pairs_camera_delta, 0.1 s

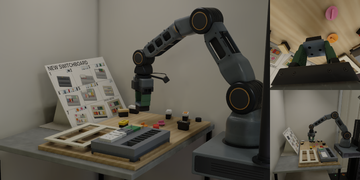R 33 50 1907, -2 98 18, 40 18 -90, 49. Base. Camera 504, 1 -98 -18

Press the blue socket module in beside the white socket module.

position x=-2 y=-9 z=-29 rotation rx=+0.1 ry=-13.7 rz=-3.0 grip=-10 | base forward=+0 left=+0 turn_left=+0.0
